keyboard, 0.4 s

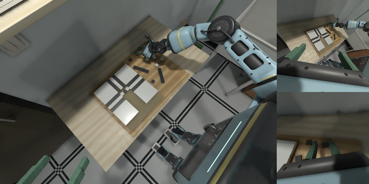R -11 749 563, -71 62 32, 42 1 91, 36. L -191 350 -65, 16 67 73, 97 -25 1, 110. Base. Camera 806, -1 95 32, 100 1 0

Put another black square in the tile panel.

R> a5 f28 w5 l1
